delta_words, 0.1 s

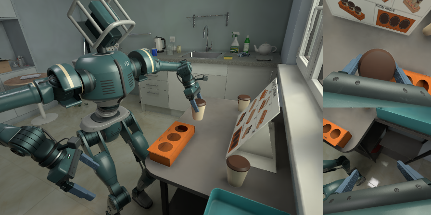R -235 425 393, 56 82 13, 22 0 -97, 110. L 181 425 867, 37 91 -19, -46 1 -89, 82. Base. Camera 589, -2 44 90, 100 5 0

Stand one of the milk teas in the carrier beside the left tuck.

R right 0 tipaway 0 L left 17 near 11 ccw 9 tipleft 1 close 4 B500500500
